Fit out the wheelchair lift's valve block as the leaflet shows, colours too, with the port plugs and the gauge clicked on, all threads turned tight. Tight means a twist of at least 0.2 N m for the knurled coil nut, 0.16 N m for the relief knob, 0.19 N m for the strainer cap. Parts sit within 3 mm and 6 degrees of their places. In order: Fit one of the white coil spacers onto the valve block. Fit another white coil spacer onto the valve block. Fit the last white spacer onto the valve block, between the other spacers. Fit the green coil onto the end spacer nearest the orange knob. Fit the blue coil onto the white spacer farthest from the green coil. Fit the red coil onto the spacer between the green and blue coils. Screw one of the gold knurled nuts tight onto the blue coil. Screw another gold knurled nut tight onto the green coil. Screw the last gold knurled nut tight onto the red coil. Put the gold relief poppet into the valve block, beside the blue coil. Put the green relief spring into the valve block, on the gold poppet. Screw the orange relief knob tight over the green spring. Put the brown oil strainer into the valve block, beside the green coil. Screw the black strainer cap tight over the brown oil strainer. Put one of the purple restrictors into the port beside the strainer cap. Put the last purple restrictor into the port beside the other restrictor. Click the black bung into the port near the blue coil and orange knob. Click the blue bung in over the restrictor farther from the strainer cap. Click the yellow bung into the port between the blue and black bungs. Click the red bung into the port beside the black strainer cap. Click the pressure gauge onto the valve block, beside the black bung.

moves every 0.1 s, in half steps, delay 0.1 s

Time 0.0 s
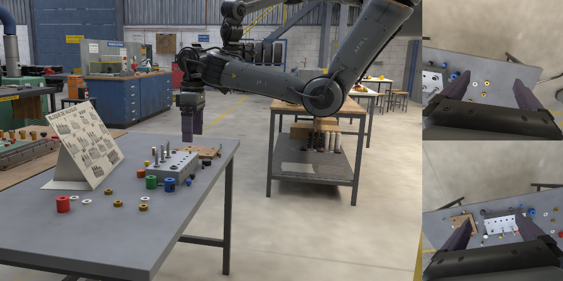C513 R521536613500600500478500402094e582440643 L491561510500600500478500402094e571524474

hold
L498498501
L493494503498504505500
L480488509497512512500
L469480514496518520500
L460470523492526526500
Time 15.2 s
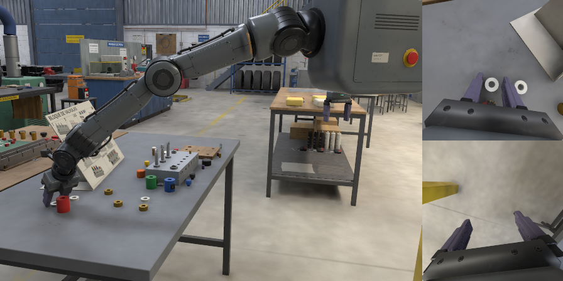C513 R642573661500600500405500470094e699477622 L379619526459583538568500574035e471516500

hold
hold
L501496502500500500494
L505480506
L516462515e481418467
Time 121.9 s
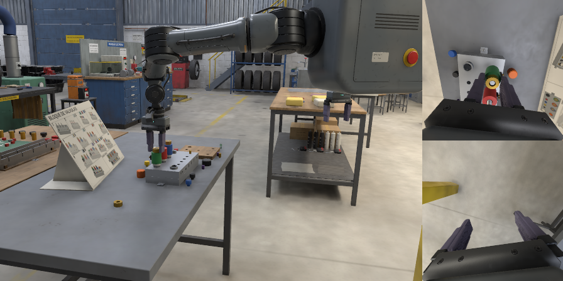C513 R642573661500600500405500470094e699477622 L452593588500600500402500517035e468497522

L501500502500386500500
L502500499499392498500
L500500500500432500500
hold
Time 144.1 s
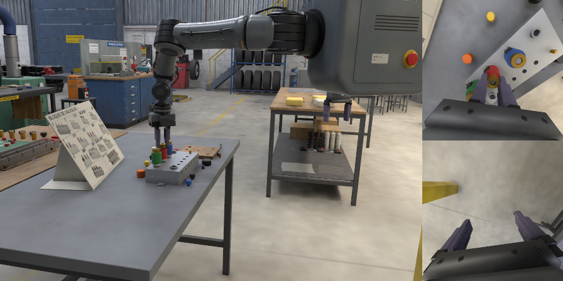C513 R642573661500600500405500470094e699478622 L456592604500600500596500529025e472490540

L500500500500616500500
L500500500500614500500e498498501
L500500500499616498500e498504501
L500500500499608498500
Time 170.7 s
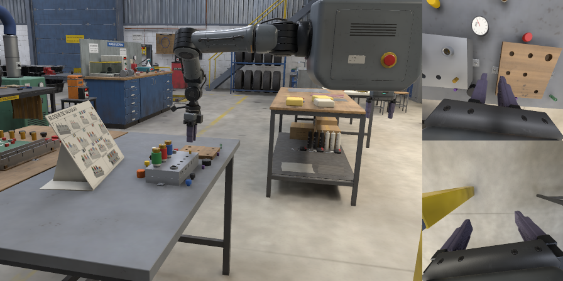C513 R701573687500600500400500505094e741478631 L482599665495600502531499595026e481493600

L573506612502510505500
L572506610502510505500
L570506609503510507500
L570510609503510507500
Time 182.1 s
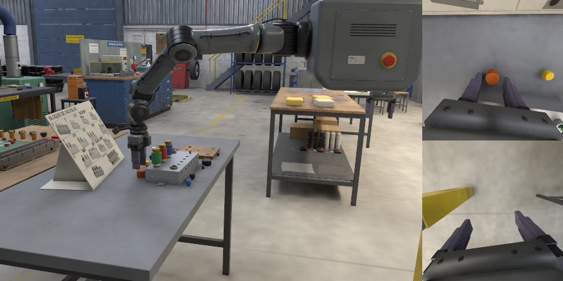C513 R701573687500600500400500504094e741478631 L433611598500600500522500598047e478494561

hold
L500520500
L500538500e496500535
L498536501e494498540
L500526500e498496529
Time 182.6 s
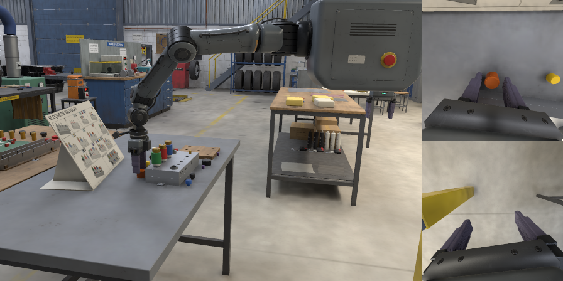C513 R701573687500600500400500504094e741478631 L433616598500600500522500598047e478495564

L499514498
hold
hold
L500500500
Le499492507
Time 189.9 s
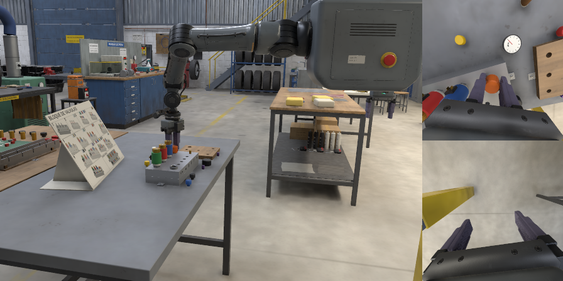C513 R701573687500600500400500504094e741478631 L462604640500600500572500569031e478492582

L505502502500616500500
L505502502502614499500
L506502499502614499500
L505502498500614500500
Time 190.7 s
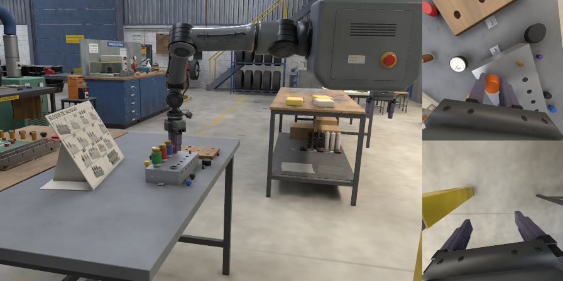C513 R701573687500600500400500504094e741478631 L465604639500600500557500418031e478491581

hold
hold
hold
L500500500
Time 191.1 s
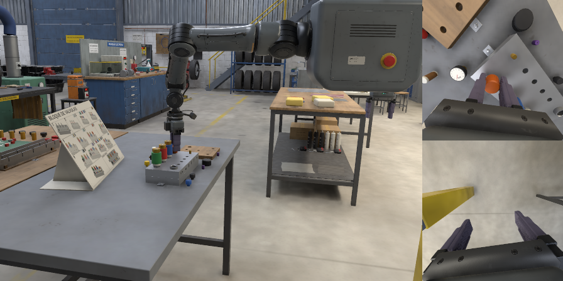C513 R701573687500600500400500504094e741479631 L465604639500600500540500408031e478491581

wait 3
L500500500500498500510
L500502500500494500509
L500502500500486500500
L498502501500472500500
L496502500500436500500
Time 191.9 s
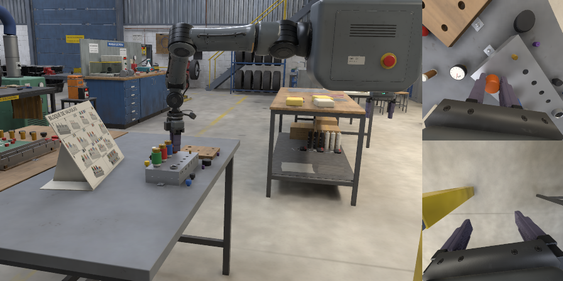C513 R701573687500600500400500504094e741479631 L465604639500600500545500411031e477491581

L494500501500402500500
L493500499500388500500
L495500498500384500500
L498500496500384500500
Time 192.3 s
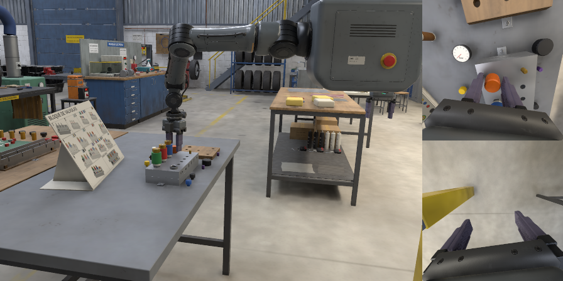C513 R701573687500600500400500504094e741479631 L463605639500600500590500456040e478491581

L500498496500384500500
L498500496500384500500
L499500498500384500500
L500500500501384502500
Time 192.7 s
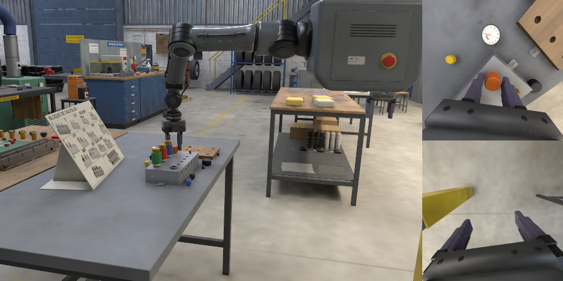C513 R701573687500600500400500504094e741479631 L463604638500600500591500541040e477491581

L500500500501384502500
L500500500500384500500
L500500500500384500500
L500500500500382500500
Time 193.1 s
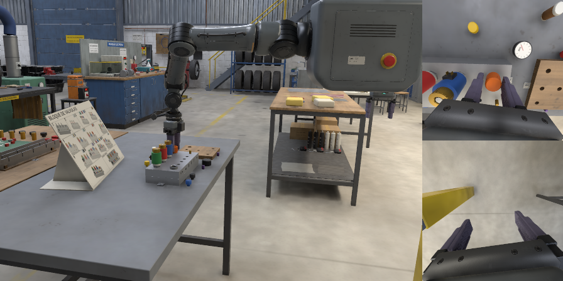C513 R701573687500600500400500504094e741479631 L463604638500600500526500597040e477491580

L500500500500384500500
L500500500500384500500
L500500500500384500500
L500500500500384500500
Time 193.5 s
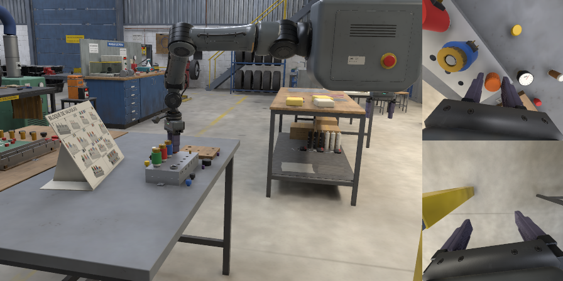C513 R701573687500600500400500504094e741479631 L463604638500600500441500581040e477491580

L500500500500384500500
L500500500500384500500
L501500502500384500500
L500500500500384500500
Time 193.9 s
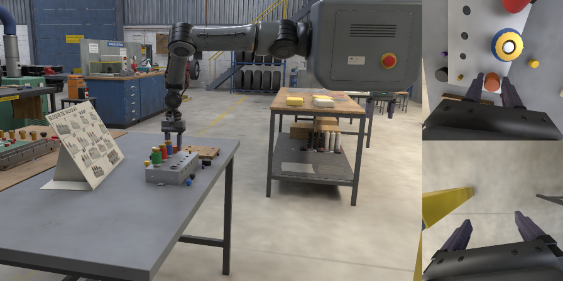C513 R701573687500600500400500504094e741479631 L463604638500600500400500506040e477491580

L500500500500392500500
L500500500500434500500
L500500500500476500500
hold
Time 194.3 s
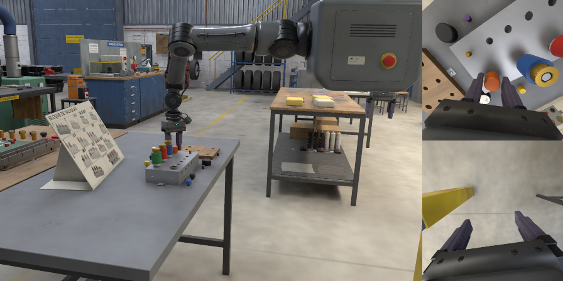C513 R701573687500600500400500504094e741479631 L463604638500600500421500438040e478491581

hold
L500500500500504500481
L500500500500508500500
L500500500500514500500
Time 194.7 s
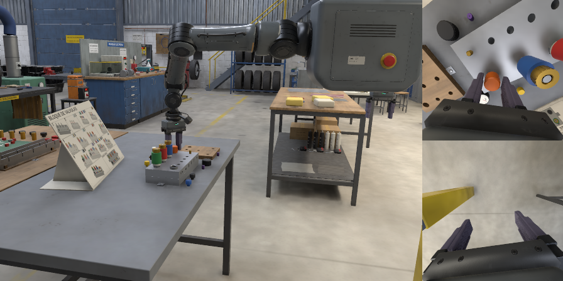C513 R701573687500600500400500504094e741479631 L463604638500600500422500437040e478491581

L500500500500528500500
L500500500500562500500
L499500498500596500500
L499500498500610500500
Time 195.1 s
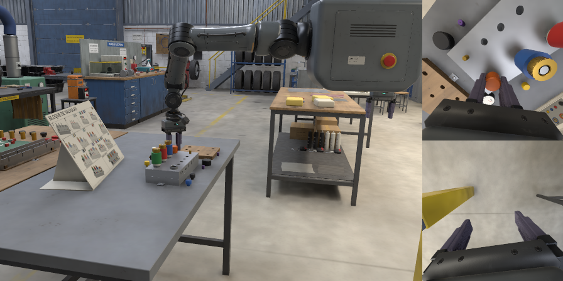C513 R701573687500600500400500504094e741479631 L463604639500600500408500460031e478491581

L499500498500612500500
L499500498500612500500
L499500498500612500500
L499500498500612500500
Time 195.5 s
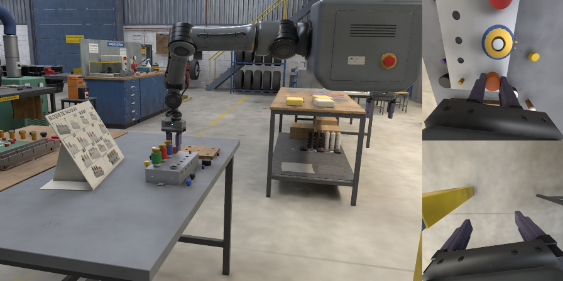C513 R701573687500600500400500504094e741479631 L463605639500600500409500542031e478490581

L499500498500612500500
L499500498500612500500
L499500498500614500500
L499500498500612500500
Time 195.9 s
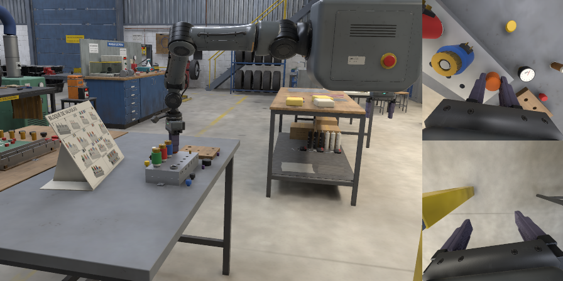C513 R701573687500600500400500504094e741479631 L463605639500600500472500596031e478490581

L499500498500612500500
L499500498500614500500
L499500498500614500500
L499500498500612500500
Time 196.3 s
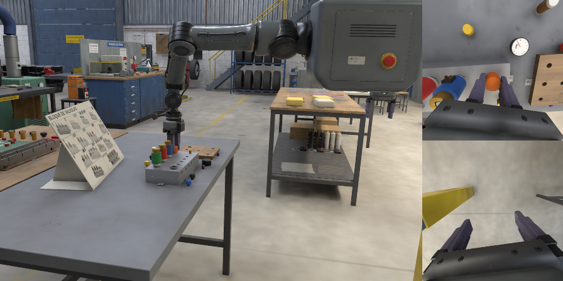C513 R701573687500600500400500504094e741479631 L463605638500600500555500584031e477490581

L499500498500612500500
L499500498500612500500
L499500498500612500500
L499500498500612500500
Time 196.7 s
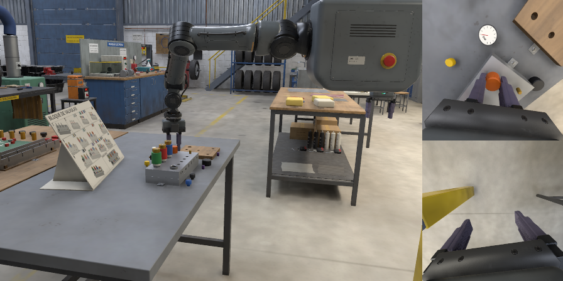C513 R701573687500600500400500504094e741479631 L463605638500600500599500514031e478490581

L499500498500612500500
L499500498500614500500
L499500498500606500500
L499500498500564500500
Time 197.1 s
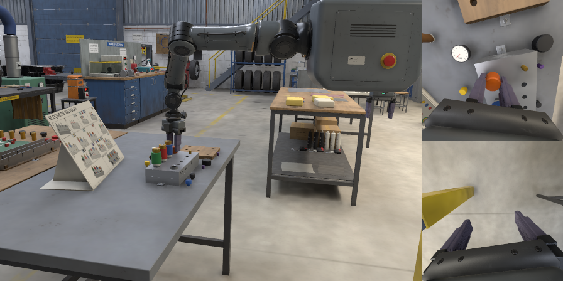C513 R701573687500600500400500504094e741479631 L463605638500600500575500434031e478490581

L499500498500522500500
hold
hold
L499500498500498500510
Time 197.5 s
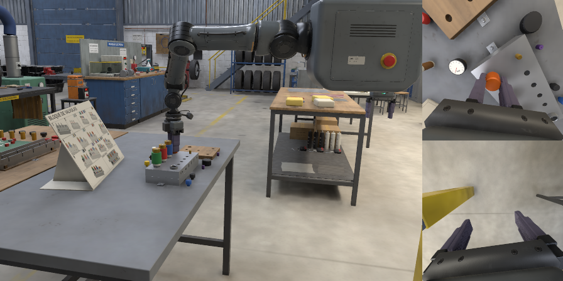C513 R701573687500600500400500504094e741479631 L463605638500600500553500415031e478490581

L499500498500494500500
L499500498500484500500
L499500498500470500500
L500500500500438500500
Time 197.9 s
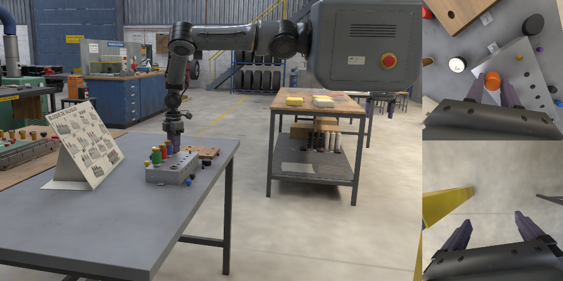C513 R701573687500600500400500504094e741479631 L463605638500600500560500420041e478490581

L501500502500406500500
L501500502500390500500
L500500500500388500500
L500500500500388500500
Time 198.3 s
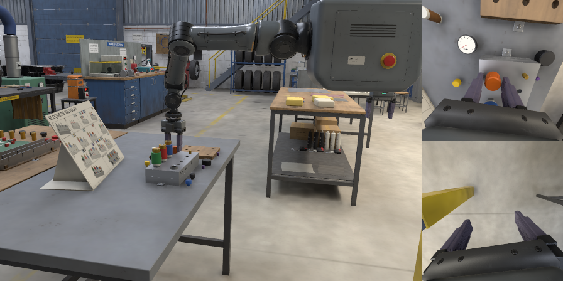C513 R701573687500600500400500504094e741479631 L463605638500600500598500478041e478490581

L500500500500388500500
L500500500500388500500
L500500500500386500500
L500500500500386500500
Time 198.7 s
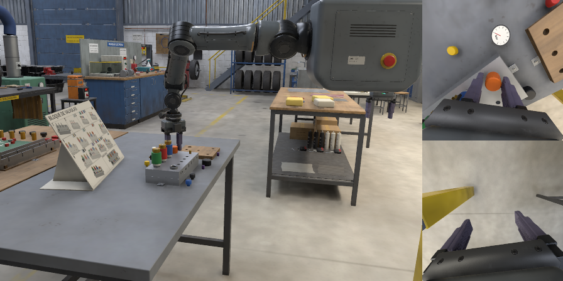C513 R701573687500600500400500504094e741479631 L463605638500600500580500559041e478490581

L500500500498388501500
L500500500498388501500
L501500502500388500500
L500500500500388500500
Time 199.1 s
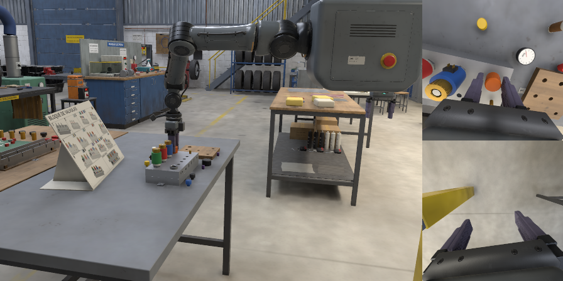C513 R701573687500600500400500504094e741479631 L463605638500600500507500600041e478490581

L499500498500388500500
L500500500500388500500
L500500500500388500500
L500500500500386500500
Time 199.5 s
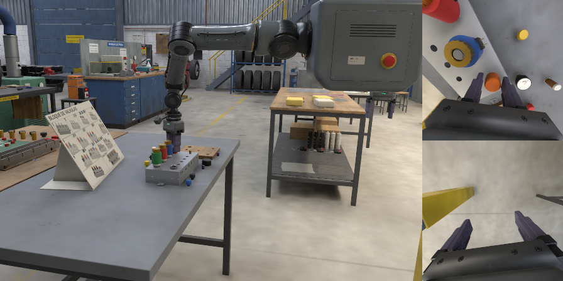C513 R701573687500600500400500504094e741479631 L463605638500600500430500571041e478490581

L500500500500386500500
L500500500500388500500
L500500500500388500500
L500500500500388500500
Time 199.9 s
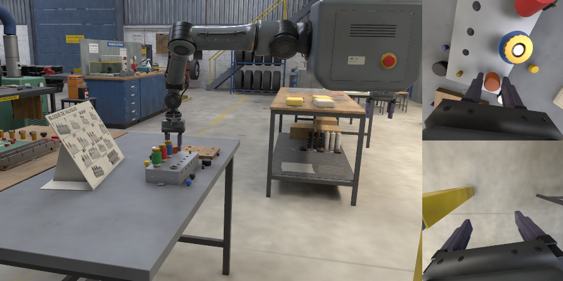C513 R701573687500600500400500504094e741479631 L463605638500600500400500493041e478490581

L500500500500396500500
L500500500500436500500
L500500500500478500500
hold
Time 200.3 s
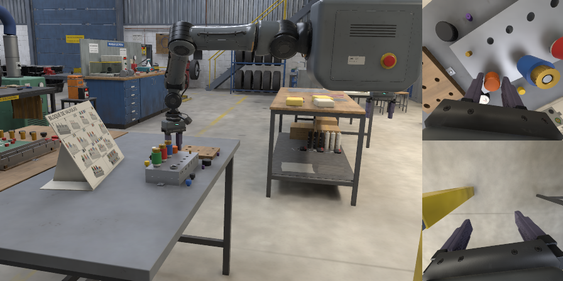C513 R701573687500600500400500504094e741479631 L463605638500600500422500437041e478490581

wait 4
L501500502
hold
hold
hold
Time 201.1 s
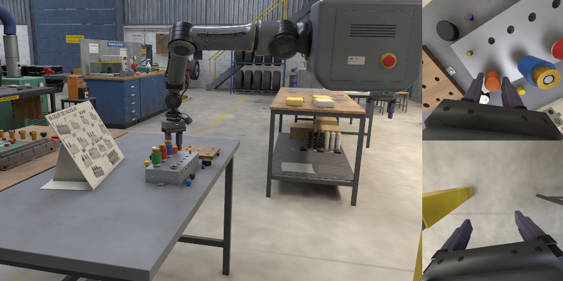C513 R701573687500600500400500504094e741479631 L463605639500600500422500437041e478490581

L500500500500502500480
L500500500500504500500
L500500500500514500500
L500500500500528500500
L500500500500562500500
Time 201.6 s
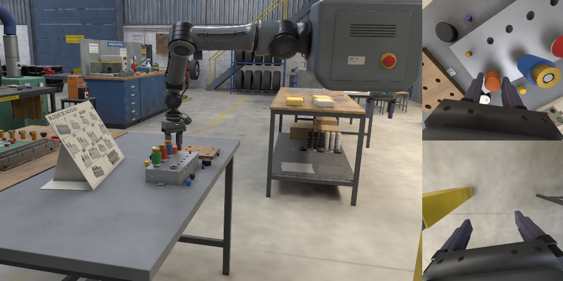C513 R701573687500600500400500504094e741479631 L463605639500600500419500442041e478490581

L500500500500594500500
L500500500500610500500
L500500500500612500500
L500500500500612500500
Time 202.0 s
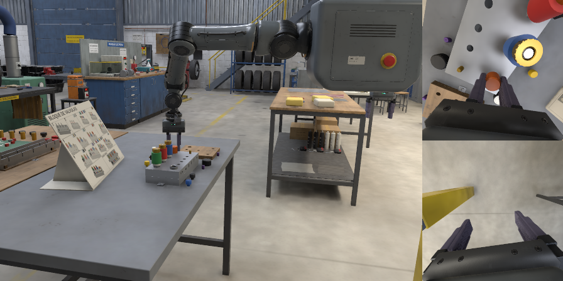C513 R701573687500600500400500504094e741479631 L463605639500600500400500501031e478490581

L500500500500612500500
L499500498500612500500
L499500498500614500500
L498500501500614500500
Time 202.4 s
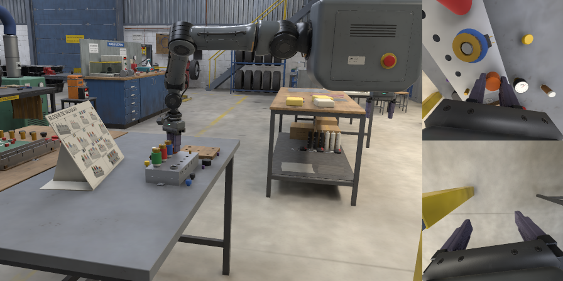C513 R701573687500600500400500504094e741479631 L463605639500600500435500576031e478490581

L498500501500612500500
L498500501500612500500
L498500501500614500500
L498500501500612500500
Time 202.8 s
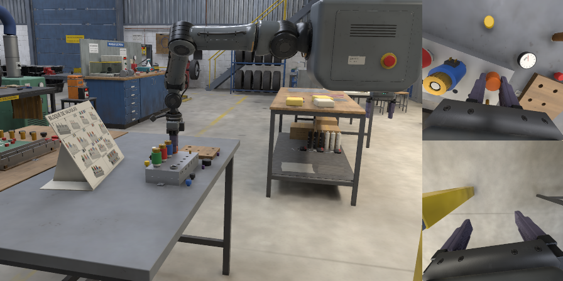C513 R701573687500600500400500504094e741479631 L463605638500600500515500599031e478490581

L498500501500612500500
L498500501500612500500
L498500501500612500500
L498500501500614500500
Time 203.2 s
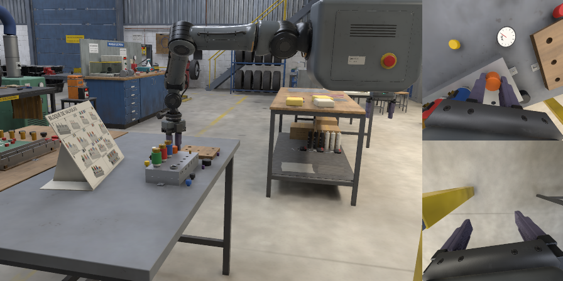C513 R701573687500600500400500504094e741479631 L463605638500600500584500554031e478490582

L498500501501614502500
L498500501500612500500
L499500503500612500500
L501500502500612500500
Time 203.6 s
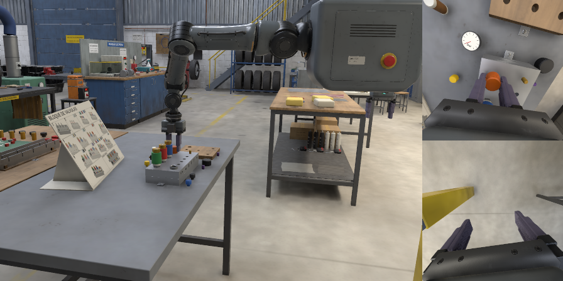C513 R701573687500600500400500504094e741479631 L463605638500600500596500471031e478490582

Re501500502 L501500502500604500500e500504496
L500500500502566499500
L501498502500524500500
L500498500500504500500
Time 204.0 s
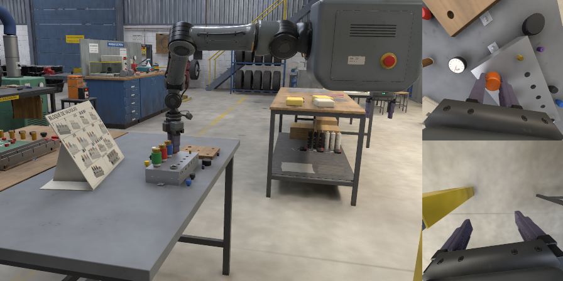C513 R701573687500600500400500504094e741479631 L463605638500600500555500416031e478490581

hold
L500498500500500500510
L501498502500498500500
L501498502500494500500
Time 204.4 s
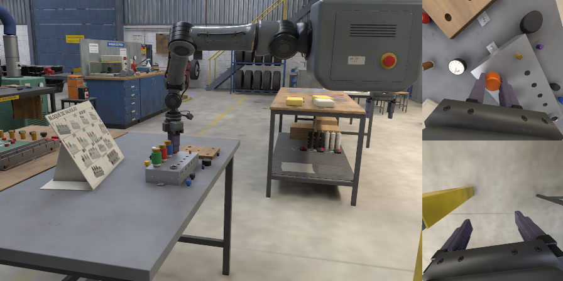C513 R701573687500600500400500504094e741479631 L463605638500600500553500415031e478490581

L500498500500486500500
L499500498500472500500
L500502500500438500500
L500502500500404500500
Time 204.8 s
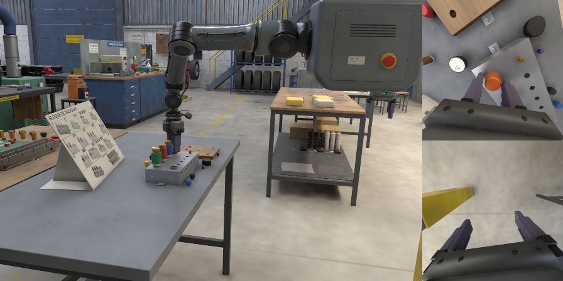C513 R701573687500600500400500504094e741479631 L463605639500600500563500422041e478490581

L500500500500390500500
L500500500500388500500
L500500500500388500500
L500500500500388500500
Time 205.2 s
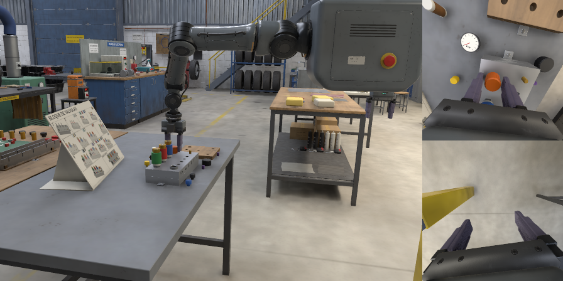C513 R701573687500600500400500504094e741479631 L463605639500600500599500489041e478490582

L500500500500388500500
L500500500500388500500
L500500500500388500500
L500500500500386500500
